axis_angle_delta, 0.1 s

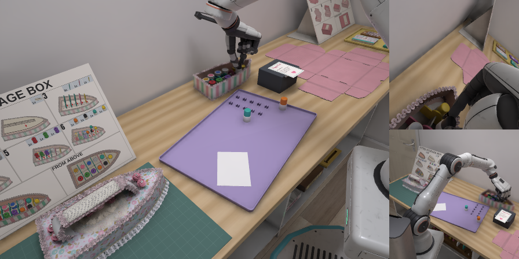R 615 -440 88, -1 -4 -100, -33 -94 4, 4, tips 19 52 176, 22 90 177, 9 64 89, -15 61 80, -31 60 72. Base. Camera 327 534 570, 36 -68 -64, -90 -42 -5

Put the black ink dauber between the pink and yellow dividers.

position: -0.1 0.0 -1.9; rotation: -0.32 -0.91 -0.27 0.1; gripper: 0.0; thumb: 0.1 0.8 -0.2; index: 0.1 -0.8 -0.2; middle: 0.0 0.0 0.0; ring: 0.0 0.0 0.0; little: 0.1 0.0 0.0
